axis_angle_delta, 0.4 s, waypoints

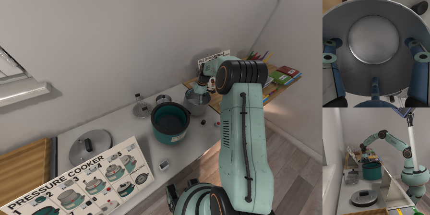R 561 -191 917, -1 2 -100, -35 94 2, 142, tips 0 -87 141, 70 36 146, -71 36 146. Base. Camera 50 193 1511, 63 -14 -76, -21 -98 0

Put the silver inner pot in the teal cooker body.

position: -0.3 0.7 9.0; rotation: -0.05 -0.03 -1.00 8.8; thumb: 0.0 -2.1 -1.3; index: 2.1 1.7 -1.4; middle: -2.1 1.7 -1.5
base: 0.0 0.0 0.0
